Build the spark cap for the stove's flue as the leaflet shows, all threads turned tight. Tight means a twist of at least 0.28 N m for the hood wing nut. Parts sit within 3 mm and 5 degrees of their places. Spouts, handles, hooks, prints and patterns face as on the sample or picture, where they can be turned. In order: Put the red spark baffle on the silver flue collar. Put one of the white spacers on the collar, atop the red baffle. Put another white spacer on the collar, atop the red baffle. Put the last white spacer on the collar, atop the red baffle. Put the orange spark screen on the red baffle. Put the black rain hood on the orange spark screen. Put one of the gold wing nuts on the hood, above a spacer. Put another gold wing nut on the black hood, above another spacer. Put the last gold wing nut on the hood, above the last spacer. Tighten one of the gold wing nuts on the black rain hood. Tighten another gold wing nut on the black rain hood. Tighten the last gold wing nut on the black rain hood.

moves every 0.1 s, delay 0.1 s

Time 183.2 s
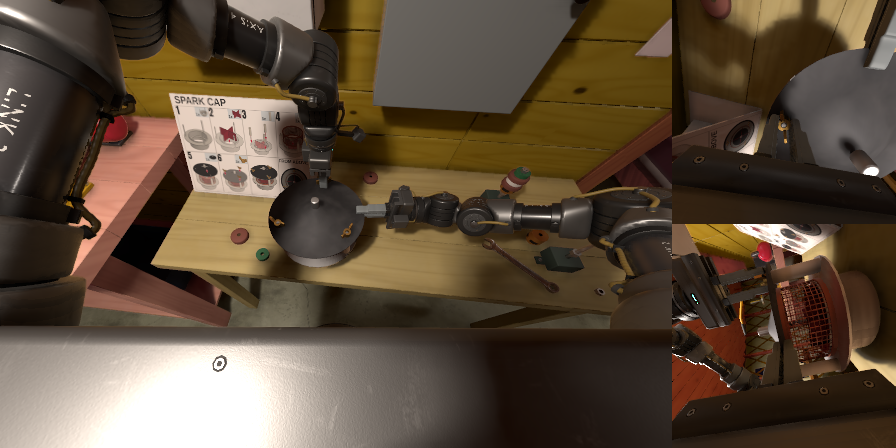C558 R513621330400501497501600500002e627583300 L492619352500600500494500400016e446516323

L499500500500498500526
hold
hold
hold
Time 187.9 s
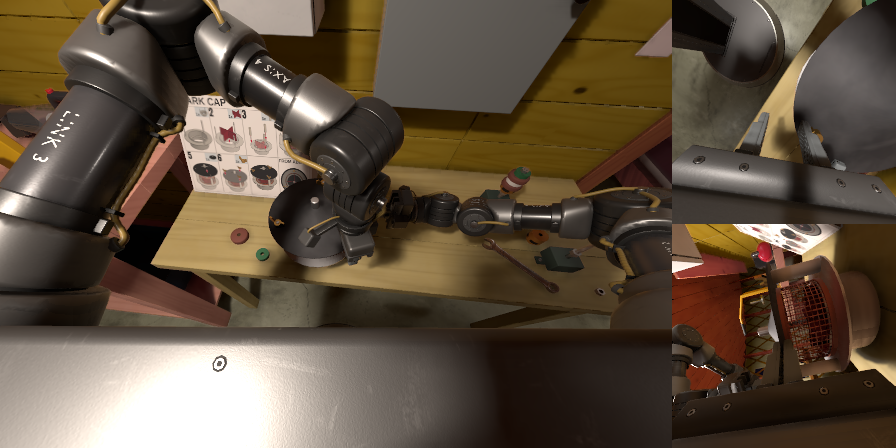C558 R513621330400501497501600500002e627583300 L506619301500600500473500596041e454526325

L489500517
L497500520e491497501
L503500521
L512500518
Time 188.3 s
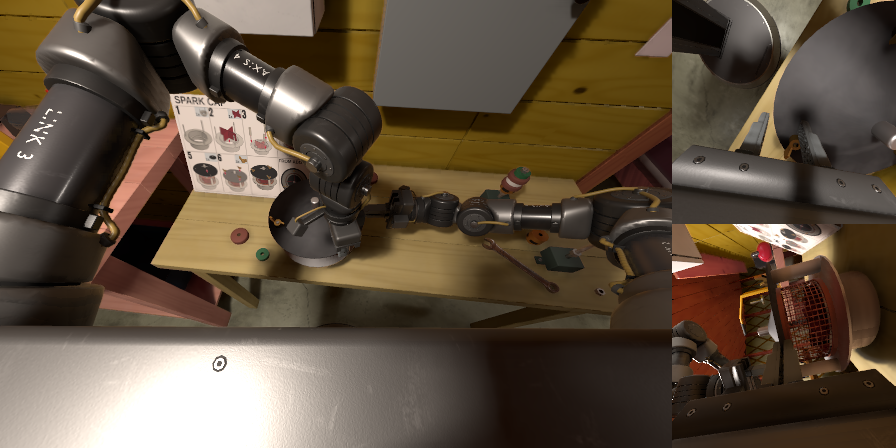C558 R513621330400501497501600500002e628583300 L502619307500600500473500596041e450526326

L518500512
L522499507
L523499503
L521500496
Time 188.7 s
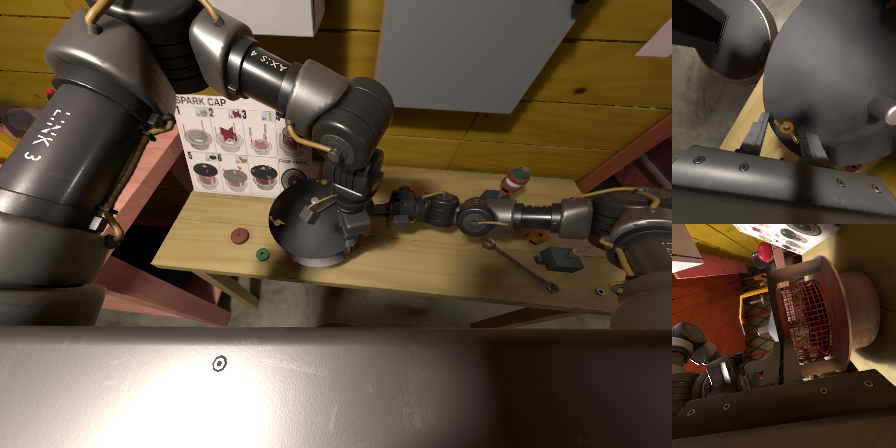C558 R513621330400501497501600500002e627583300 L509619312500600500473500596042e455526325

L517500488500500499500
L511500482
L505500479
L498500479
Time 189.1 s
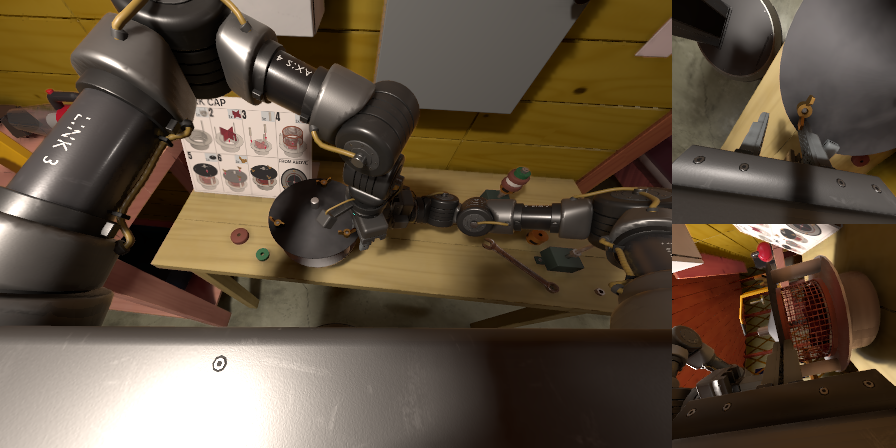C558 R513621330400501497501600500002e628583300 L515619308500600500472500596042e461527323

L490500481
L483500487
L478500491
L477500496
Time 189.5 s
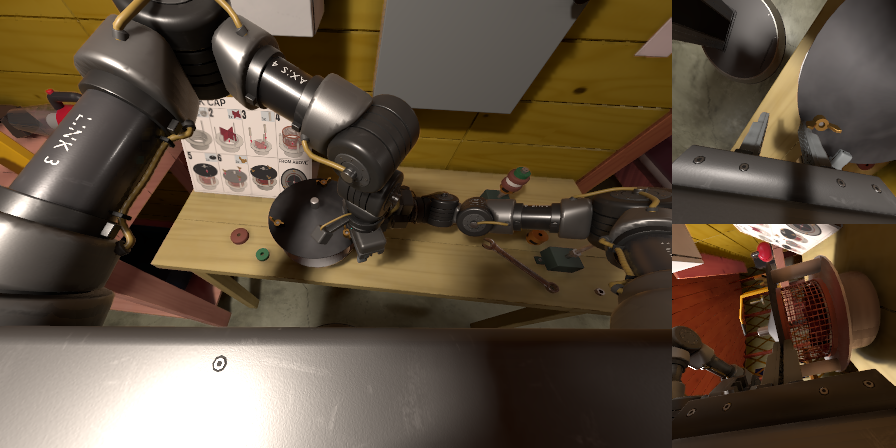C558 R513621330400501497501600500002e627583300 L511619301501600500473500596042e458527324

L478500501e482496503
L482500510
L487500516
L493500521
